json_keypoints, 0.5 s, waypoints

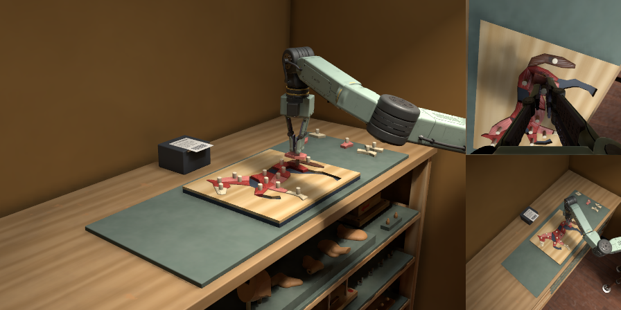R 719 194 99, -1 -1 -100, -96 -29 1, 9. Base. Camera -118 1448 617, 61 -71 -34, -76 -65 0
{"arm": {"points": [720.1, 194.7, 218.7, 732.9, 198.0, 98.6, 705.6, 189.6, 98.9]}, "base": [0.0, 0.0, 0.000]}

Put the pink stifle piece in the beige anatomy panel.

{"arm": {"points": [716.7, 214.2, 211.8, 725.0, 217.0, 91.7, 705.9, 211.2, 91.9]}, "base": [0.0, 0.1, 0.000]}
